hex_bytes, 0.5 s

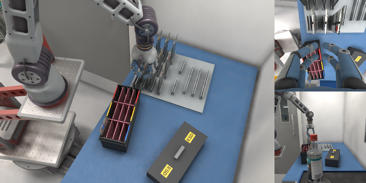R 26 705 555, 0 100 -1, 94 -1 -35, 10, tips 18 -13 147, 18 13 147, -18 13 147, -18 -12 147. Base. Camera 916, 0 84 54, 100 0 0

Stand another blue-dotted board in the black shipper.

B248EA8CC812803830EBF800800800800800800800800800800800800800800800
